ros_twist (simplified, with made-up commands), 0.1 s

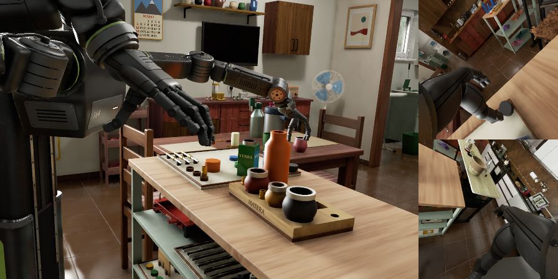R 361 -420 319, 0 0 -100, 98 -18 0, 81, tips 12 -31 89, 18 110 89, 3 111 91, -11 111 87, -26 105 71. L 661 492 151, 0 -1 -100, -86 -51 1, 65, tips 12 0 104, 20 -78 105, 5 -78 105, -8 -34 55, -18 -33 50. Base. Camera 479 -873 426, -11 97 -21, 99 12 4

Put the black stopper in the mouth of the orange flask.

right_twist: {linear: {x: 0.000, y: 0.000, z: 0.000}, angular: {x: 0.00, y: 0.00, z: 0.00}}
right_gripper: {position: 0.081}
right_thumb: {thumb_x: 0.000, thumb_y: 0.000, thumb_z: 0.000}
right_index: {index_x: 0.000, index_y: 0.000, index_z: 0.000}
right_middle: {middle_x: 0.000, middle_y: 0.000, middle_z: 0.000}
right_ring: {ring_x: 0.000, ring_y: 0.000, ring_z: 0.000}
right_little: {little_x: 0.000, little_y: 0.000, little_z: 0.000}
left_twist: {linear: {x: 0.000, y: 0.019, z: -0.140}, angular: {x: 0.00, y: 0.00, z: 0.00}}
left_gripper: {position: 0.065}
left_thumb: {thumb_x: 0.000, thumb_y: 0.000, thumb_z: 0.000}
left_index: {index_x: 0.000, index_y: 0.000, index_z: 0.000}
left_middle: {middle_x: 0.000, middle_y: 0.000, middle_z: 0.000}
left_ring: {ring_x: 0.000, ring_y: 0.000, ring_z: 0.000}
left_little: {little_x: 0.000, little_y: 0.000, little_z: 0.000}
cmd_vel: {linear: {x: 0.000, y: 0.000}, angular: {z: 0.00}}
